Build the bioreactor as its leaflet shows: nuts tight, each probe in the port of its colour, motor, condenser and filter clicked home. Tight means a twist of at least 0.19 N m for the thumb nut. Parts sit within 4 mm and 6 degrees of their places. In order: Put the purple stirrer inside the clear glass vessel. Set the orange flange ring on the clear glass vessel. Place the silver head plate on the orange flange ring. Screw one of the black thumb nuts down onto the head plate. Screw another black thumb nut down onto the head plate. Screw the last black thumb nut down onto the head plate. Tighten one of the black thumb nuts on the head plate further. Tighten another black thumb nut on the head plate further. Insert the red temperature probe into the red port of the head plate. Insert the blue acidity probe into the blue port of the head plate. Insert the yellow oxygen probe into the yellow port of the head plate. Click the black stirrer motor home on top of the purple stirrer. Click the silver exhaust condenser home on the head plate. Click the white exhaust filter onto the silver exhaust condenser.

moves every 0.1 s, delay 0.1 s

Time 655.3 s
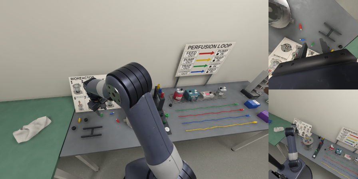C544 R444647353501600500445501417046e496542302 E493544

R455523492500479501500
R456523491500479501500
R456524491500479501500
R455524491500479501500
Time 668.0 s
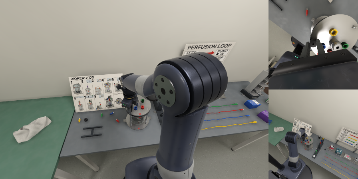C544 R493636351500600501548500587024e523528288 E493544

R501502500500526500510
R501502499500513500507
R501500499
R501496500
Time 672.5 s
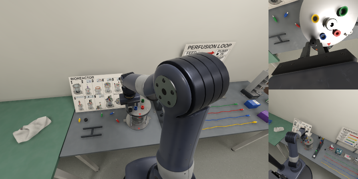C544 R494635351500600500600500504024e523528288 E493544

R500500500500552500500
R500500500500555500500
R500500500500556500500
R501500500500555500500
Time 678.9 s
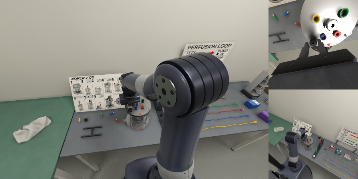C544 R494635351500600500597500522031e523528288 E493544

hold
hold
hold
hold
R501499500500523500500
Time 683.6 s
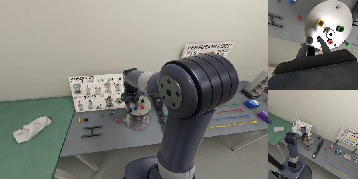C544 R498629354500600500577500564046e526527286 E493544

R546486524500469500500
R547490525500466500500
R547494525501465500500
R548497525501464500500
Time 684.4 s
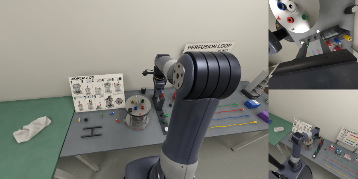C544 R541624376499600500485500599046e537531300 E493544

R546515524500464499500
R544520523500465499500
R541525522501465500500
R538531520501465500500
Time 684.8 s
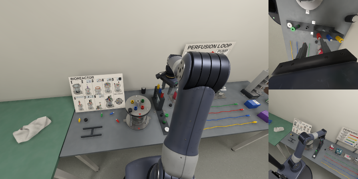C544 R558630385500600499442500582046e543536309 E493544

R535535518501465500500
R530540516501465500500
R525543513501465499500
R520548510500465499500
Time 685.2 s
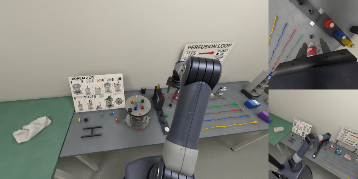C544 R574645394499600500409499541046e551547322 E493544

R515549508500466500500
R511548505501471500500
R507544503501477500500
R503533501501486499500
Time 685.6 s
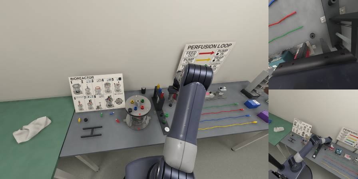C544 R581669398499600500401499489046e558561334 E493544

R501524500500494499500
R500514499500498500500
R500508499
R500503499
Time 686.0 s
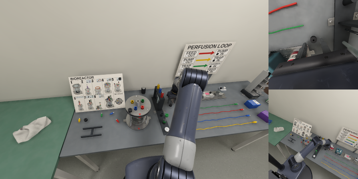C544 R582679398500600499402500480046e559565336 E493544

hold
hold
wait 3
R499499500
hold
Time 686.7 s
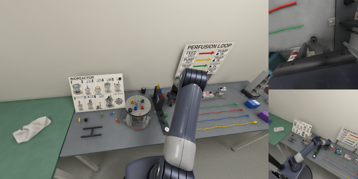C544 R582680398500600500402500480046e559566337 E493544

R499499499
hold
R500499499
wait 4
R500506498
R500512498
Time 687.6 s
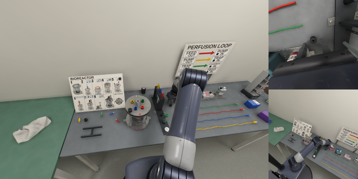C544 R581680398500600500402500480046e559566337 E493544

R500512498
R500508498
R500504498
hold
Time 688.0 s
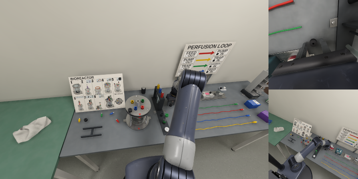C544 R581685397500600500402500480046e560568338 E493544

hold
R500499499500499499460
R500499499500499499460
R499499499501500500460
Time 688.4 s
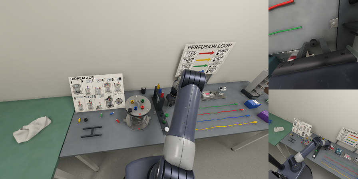C544 R581685397500600500402500479041e560569338 E493544

R500499499501500500463
R500499500500500500500
hold
R500500499
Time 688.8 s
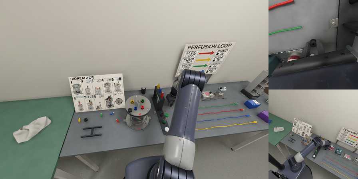C544 R581685398500600500402500479024e560568338 E493544

hold
hold
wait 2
R500489499
R500479499
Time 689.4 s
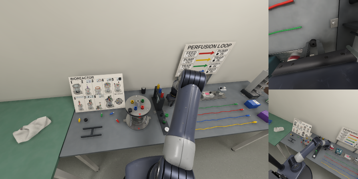C544 R581685397500600500402500479024e560568338 E493544

R500477499
R499483499
R500490499
hold
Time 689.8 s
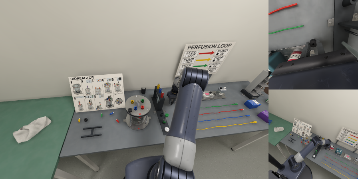C544 R581677397500600500402500479024e559564336 E493544

hold
hold
R499487499500497500500
R498474498500492500500
R494462495500479500500
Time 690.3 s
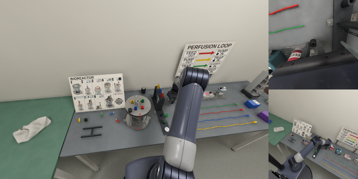C544 R581674397500600500403500477024e558562334 E493544

R490456492500465500500
R484453487500456500500
R479455483500453500500
R474460480500452500500
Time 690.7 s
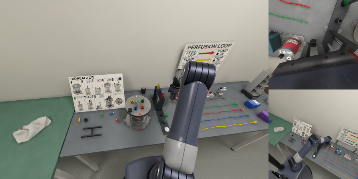C544 R577656394500600500423501436024e554551326 E493544

R471465478499452501500
R468468476499451501500
R466473474500451500500
R464477472500452500500
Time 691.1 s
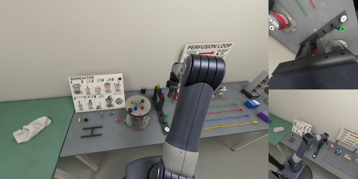C544 R565640385500600500486500401024e546539314 E493544

R462480471500451500500
R461484471500452500500
R460487471499452501500
R460490470499452501500
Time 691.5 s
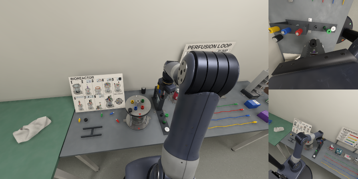C544 R548632373501600501556500417024e538531299 E493544

R461493470500453500500
R463496472500458500500
R466499475500466501500
R475502481499479501500
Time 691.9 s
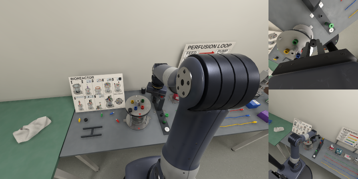C544 R531628361501600501596500472024e533527287 E493544

R483504487499490501500
R491505493500497500500
R496504497
R499502499
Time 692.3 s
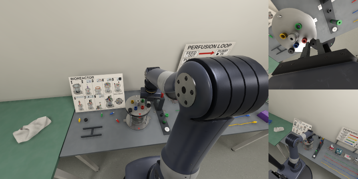C544 R522630355500600500600500492024e532526283 E493544

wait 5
R501500500
hold
R501500500
R501500500
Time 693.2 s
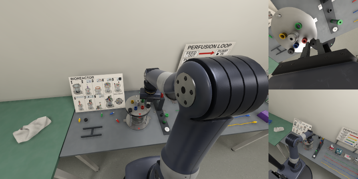C544 R522631355500600500600500492024e532526284 E493544

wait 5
R501504499
R501508499500500501500
R501509499
R500508500
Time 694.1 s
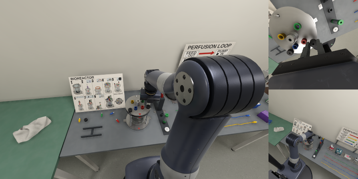C544 R522633355499600500600501492024e532526285 E493544

R500508500
R500507500
R501504499
hold
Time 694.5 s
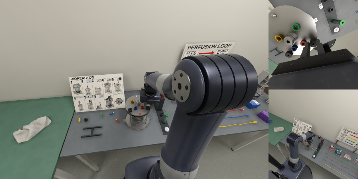C544 R522636355500600500600501492024e531527287 E493544

hold
R501503500500517500500
R501503500500535500500
R500503500500547500500
R500503500499553500500
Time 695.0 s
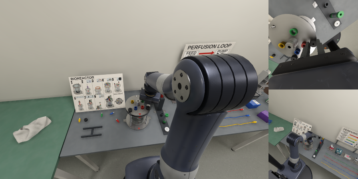C544 R522636355500600500591501459024e531527287 E493544

R500503500499556500500
R500503500500557500500
R500503500500557500500
R500503500499556500500
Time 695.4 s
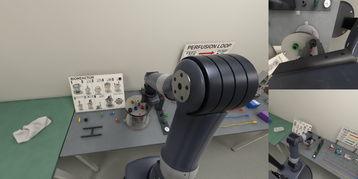C544 R522636355500600500532500405024e531527287 E493544

R500503500499557500500
R500503501499556500500
R500503501499556500500
R500503501499556500500
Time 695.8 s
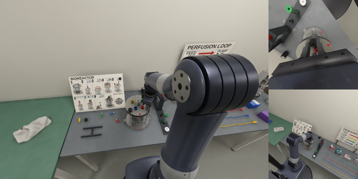C544 R522636355500600500451500413024e531527287 E493544

R500503501499556500500
R500503502500556500500
R500503502500557500500
R500503502500557500500
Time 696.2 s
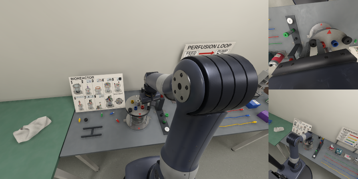C544 R522636354500600500402500479024e531527287 E493544

R500503502500555500500
R501503502500556500500
R501503502500556500500
R501503502500557500500
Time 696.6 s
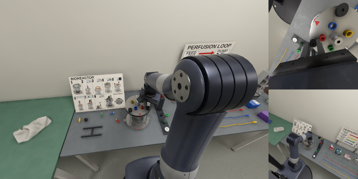C544 R522636355500600500418500557024e531527287 E493544

R501503502500557500500
R501503501500556500500
R502503501500556500500
R502502501499557500500
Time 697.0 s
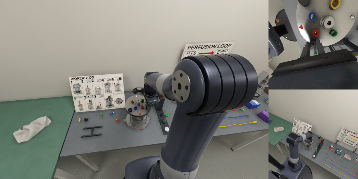C544 R522636355500600500488500599024e531527287 E493544

R502503501499556500500
R502502501500556500500
R502502500499554500500
R501502500499550500500
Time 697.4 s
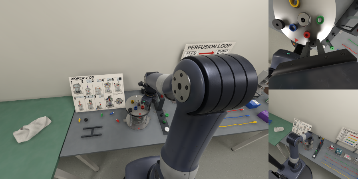C544 R522636355500600500566500575024e531527287 E493544

R501502500499538500500
R501502500499525500510
R501502500500513500507
R501502500
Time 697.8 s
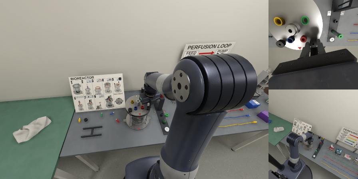C544 R522636355500600500594500535031e531527287 E493544

hold
hold
R501497499
R501495499500496500500
R500496500500477500500
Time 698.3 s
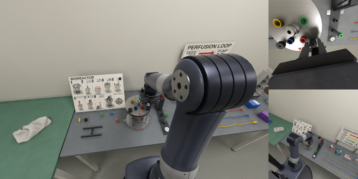C544 R522636355500600500594500534031e531527287 E493544

R500498500500456500500
R500500500500446500500
R501500499500444500500
R501500500500444500500
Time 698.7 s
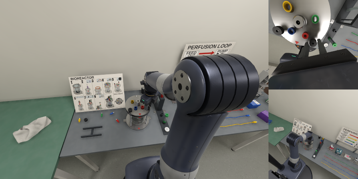C544 R522635355500600500563500578031e531527286 E493544

R501499500500444500500
R500500500500444501500
R500500499500444501500
R501500499500445500500
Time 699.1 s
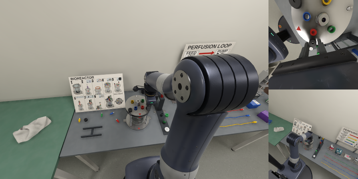C544 R522635355500600500484500599031e531527286 E493544

R501499500500444500500
R500500500500444500500
R500500500501445500500
R500500499500444500500
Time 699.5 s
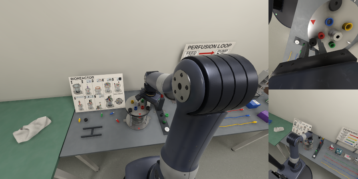C544 R522635355500600500416500554031e531527287 E493544

R501499499500445500500
R501500500500445501500
R501500500500444501500
R500500500500444500500
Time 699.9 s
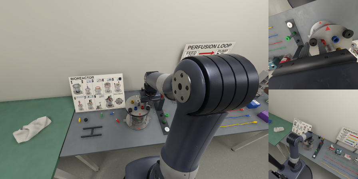C544 R522635355499600500403499474031e531527286 E493544

R500499499501444500500
R501499499501444500500
R501500499500444500500
R501500500500444500500
